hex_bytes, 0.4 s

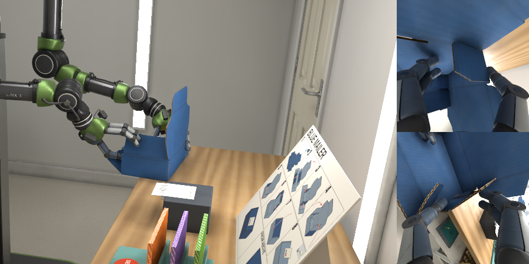R -165 418 1235, 89 44 11, 45 -82 -36, 59, tips 0 -39 145, 12 38 147, -12 37 146. L -44 466 1405, 33 69 -64, 94 -22 24, 84, tips 0 51 145, 12 -51 146, -12 -49 146. Base. Camera 503, 3 27 96, 100 -9 0

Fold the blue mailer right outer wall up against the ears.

8A477D8A8AE17B22D586A8008008008007EF80A80080080080080080080080080074280080080080080280C800800800800800800
